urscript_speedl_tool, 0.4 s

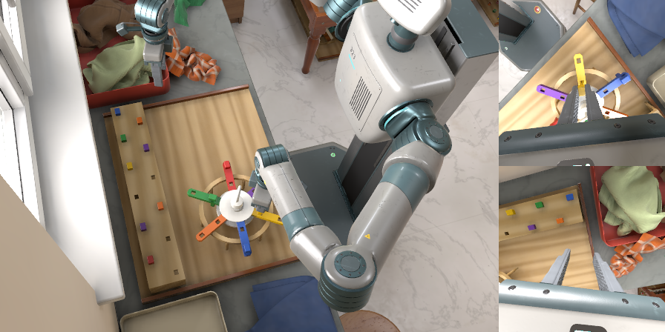R -174 1242 941, 0 100 0, 7 0 100, 52. L 132 1300 554, 0 100 0, -29 0 -96, 15. Base. Camera 1465, 7 89 46, 100 -7 0

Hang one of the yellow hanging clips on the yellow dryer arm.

speedl(in_tool([0.000, 0.000, 0.000, 0.00, 0.00, 0.00]), a=5) # right
rq_move(152) # right
speedl(in_tool([0.000, -0.002, 0.059, 0.00, 0.00, 0.00]), a=5) # left
rq_move(255) # left
set_base([0.000, 0.000, 0.000])
